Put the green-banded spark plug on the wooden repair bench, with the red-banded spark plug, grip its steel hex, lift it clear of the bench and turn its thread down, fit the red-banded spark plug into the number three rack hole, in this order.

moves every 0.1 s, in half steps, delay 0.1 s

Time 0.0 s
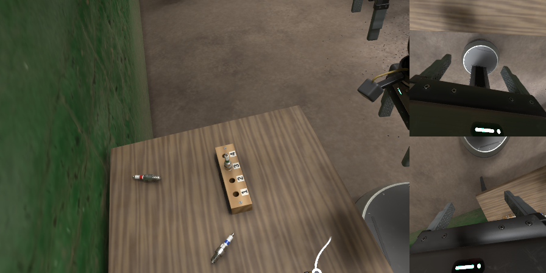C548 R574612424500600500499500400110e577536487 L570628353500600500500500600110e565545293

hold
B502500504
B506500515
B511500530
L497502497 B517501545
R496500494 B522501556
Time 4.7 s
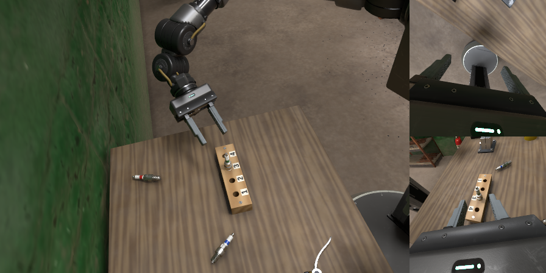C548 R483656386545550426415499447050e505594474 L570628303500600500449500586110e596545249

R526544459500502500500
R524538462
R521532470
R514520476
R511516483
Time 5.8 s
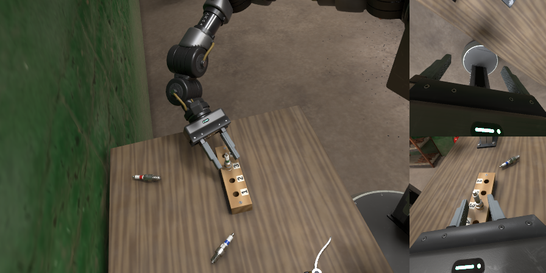C548 R490668376545550426415500448042e502601469 L570628303500600500449500586110e596545249

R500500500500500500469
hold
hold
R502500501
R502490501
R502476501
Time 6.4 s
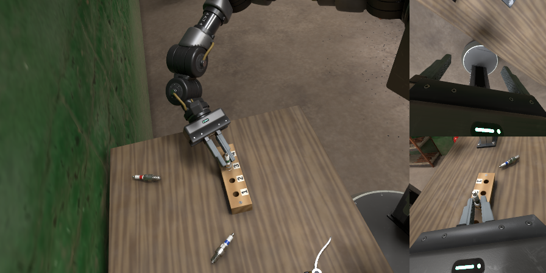C548 R490667375545550426415500448015e502601469 L570628303500600500449500586110e596545249

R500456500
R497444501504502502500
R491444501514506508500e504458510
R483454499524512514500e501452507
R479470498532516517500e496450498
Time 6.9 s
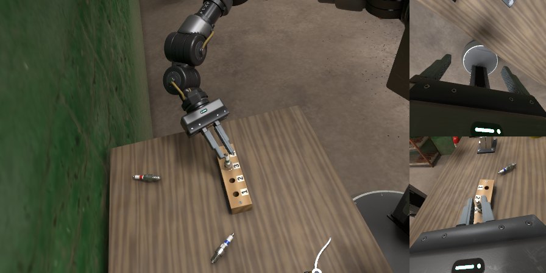C548 R490658376543554427414501449013e503596472 L570628303500600500449500586110e596545249

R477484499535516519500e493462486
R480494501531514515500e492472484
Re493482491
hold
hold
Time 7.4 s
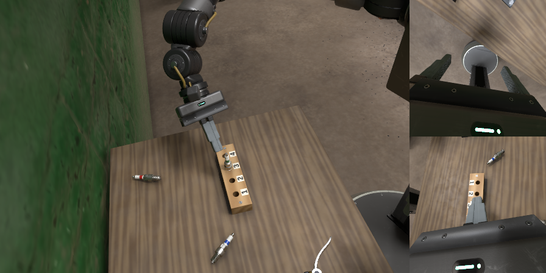C548 R485654376528573438409501460000e502588470 L570628303500600500449500586110e596545249

hold
R501502507491496496540 L500498500
R503506514481492492540
R504512523472486489540
R505518526467484484540
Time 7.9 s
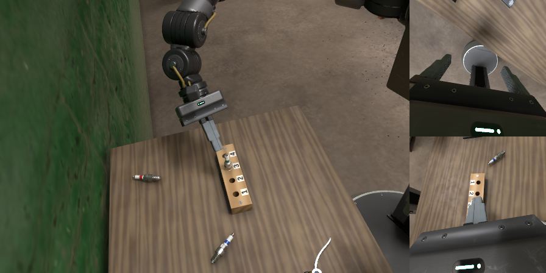C548 R485655377531570435409500457000e503589471 L570628303500600500449500586110e596545249

R506526522470484483529
R508534512476488486500
R512538496484492491500
R514538486
R515532478
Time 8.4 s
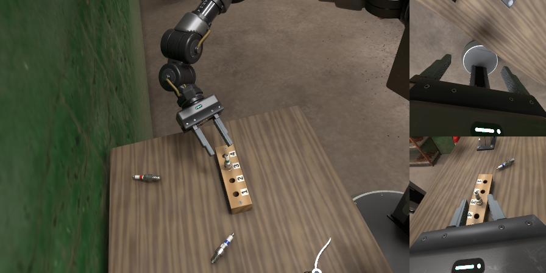C548 R487661380545551427415500448042e503596472 L570628303500600500449500586110e596545249

R514526477
R513520479
R508512486
R505506493
hold
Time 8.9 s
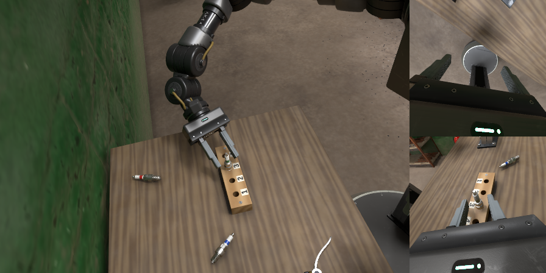C548 R490667376545550426415500447042e502600469 L570628303500600500449500586110e596545249

hold
R500500500
hold
R500500500500500500460
R501500498500500500460
R501496498500500500460
R501488498
R500478500500500500473
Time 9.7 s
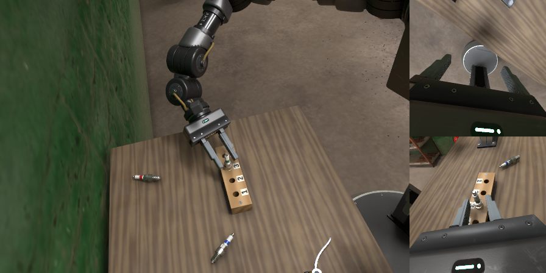C548 R490667375545550426415500448027e502600469 L570628303500600500449500586110e596545249

R500470500
R500470500
R500474500
R500482500
hold
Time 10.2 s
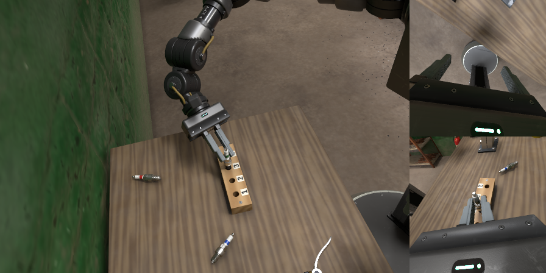C548 R490662375545550426415500448015e503598471 L570628303500600500449500586110e596545249

hold
hold
R496482500505502504500
R491466501512506507500
R485462500523510514500
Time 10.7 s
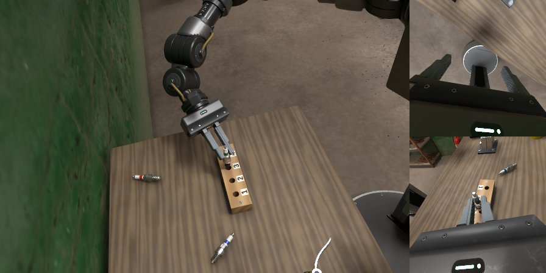C548 R490659376544552427414500448015e503597471 L569628303500600500449500586110e596545249

R485474500530514517500
R480488501534516518500
R478496500536516517500
R476502501537516515500
R477504499537516515500e482462460
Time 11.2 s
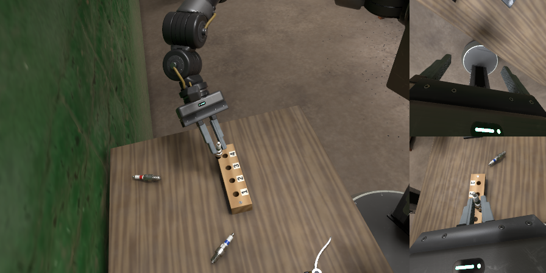C548 R485655376528573438409500459015e502589470 L570628303500600500449500586110e596545249

R478506500537518515500e481460456
R478506500537516515500
R478506500536516513500
R478508500537516511500
R478508500539518510500
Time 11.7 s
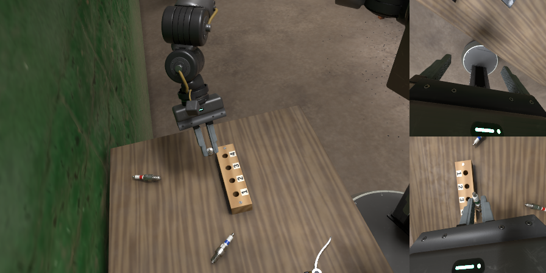C548 R480656376512591460404500471015e498581460 L570628303500600500449500586110e596545249

R477506499539518510500
R477506499539518510500
R478508500540516508500
R478508500539516505500e489468396
R478508500539516505500e495460390
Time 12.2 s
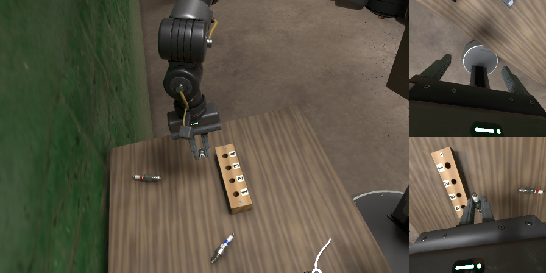C548 R474658376502599490401500485015e493574441 L570628303500600500449500586110e596545249

R478508500539516505500e502460384
R478508502540516503500e508468376
R478510502540518501500e513482369
R476514501540518501500e519498365
R476522501540516501500e523520365
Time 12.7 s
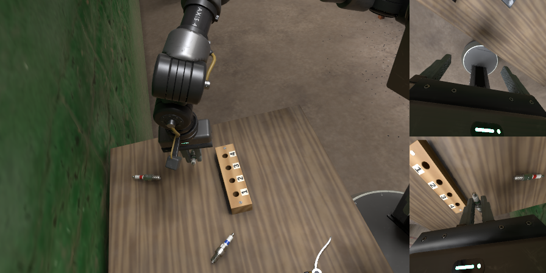C548 R469660376501598521400501499015e494567414 L570628303500600500449500586110e596545249

R478532500539516501500e528542362
R480548501535514499500e531570366
R483562499531512498500e536600376
R489562500520508499500e525598417
R494550498e515572459 Le500500500
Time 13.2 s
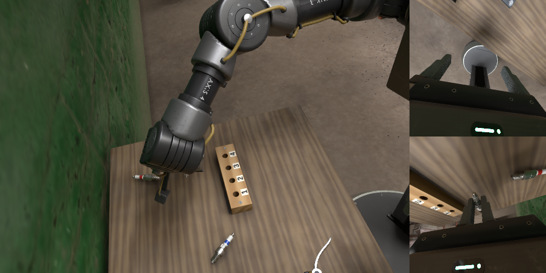C548 R464671376506588548401501511015e500578382 L570628303500600500449500586110e596545249

R497524501
R501512503500500500500
hold
hold
hold
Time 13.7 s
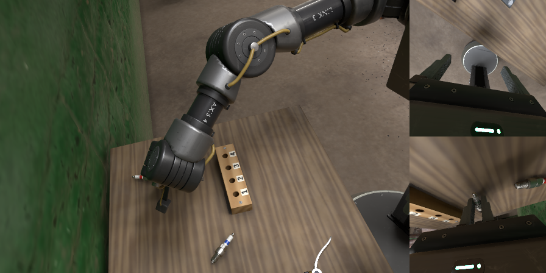C548 R464675376506587549401500513015e502588377 L570628303500600500449500586110e596545249

R500506500
R501510503502500501500
R502516501
R500516500
R500516500
